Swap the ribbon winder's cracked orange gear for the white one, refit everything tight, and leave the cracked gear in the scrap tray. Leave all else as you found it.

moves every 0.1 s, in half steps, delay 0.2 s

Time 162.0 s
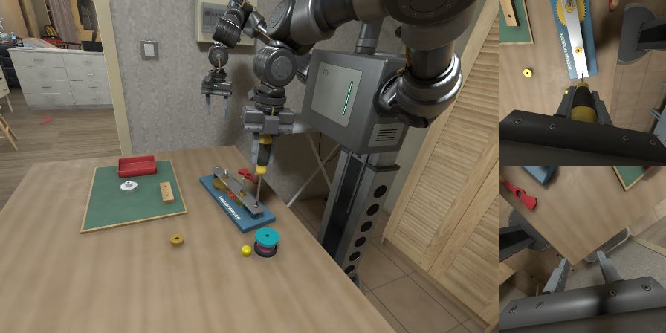C528 R474574492499600500400499506052e488481548 L514568385499600499599501516029e555477343

R540554467 L481476509501468498500
R536548469 L464480516501444498500
R524536480 L451488521500420500500e467500533
R511520488 L441494524500406500500e459504540
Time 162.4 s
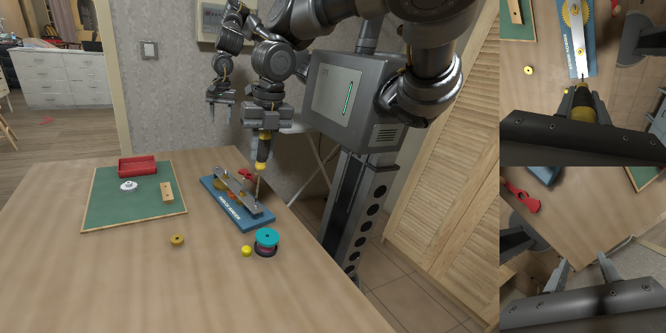C528 R481583486499600500400499506052e483486541 L512564386500600500595500530029e554476345

L440496526500404500500
L444494527500408500500
L449494523500416500500
L460496518500434500500
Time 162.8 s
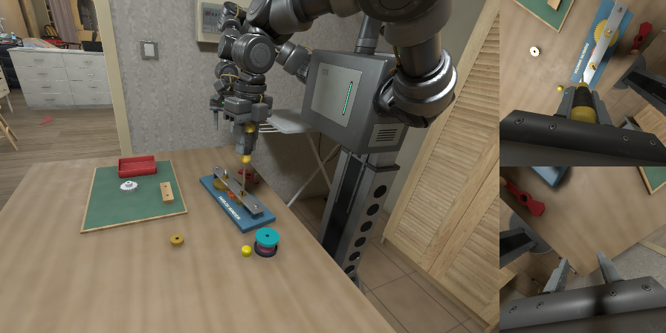C528 R483586484500600500400500506052e482488539 L501563390500600501561499579029e546477352

L472498512499454502500
L485498507499476502500
hold
hold
